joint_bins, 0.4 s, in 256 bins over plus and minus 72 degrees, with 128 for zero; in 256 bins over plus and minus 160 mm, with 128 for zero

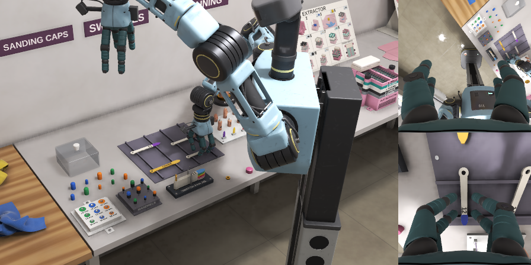R joints 81 89 -126 125 -121 55 -83, 280 -354 25, 0 0 -100, 65 -76 0, 24, tips 19 -21 131, 19 20 131, -19 20 131, -19 -21 131. L joints 154 6 -139 47 -24 115 -64, 454 140 624, 0 0 -100, 0 -100 0, 112, tips 19 66 131, 19 -66 131, -19 -66 131, -19 66 131. Torso joints 772. Base. Camera 187 1280 1168, 5 -84 -55, -100 -8 3

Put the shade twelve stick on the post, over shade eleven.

127 126 127 126 127 126 129 28 128 132 128 128 124 128 128 123 128 128 132 128 128 128 128 128 128 128 128 255 128 128 128 128 128 128 128 128 128 128 128 128 128 128 128 128
